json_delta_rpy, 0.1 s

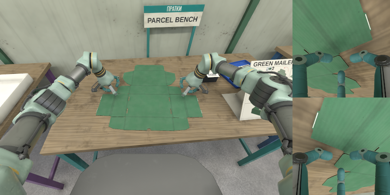R 659 -233 24, 12 27 -95, -2 96 27, 43, tips 0 -30 133, 26 14 133, -26 14 133. L 668 195 25, 12 -28 -95, 6 96 -27, 43, tips 0 30 133, 26 -15 133, -26 -15 133. Base. Head 0 48. Camera 107 0 589, 66 0 -75, 0 -100 0

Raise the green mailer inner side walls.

{"right": {"position": {"x": 0.2, "y": 0.2, "z": -2.6}, "grip": 0.31}, "left": {"position": {"x": 0.0, "y": 0.1, "z": -2.5}}}
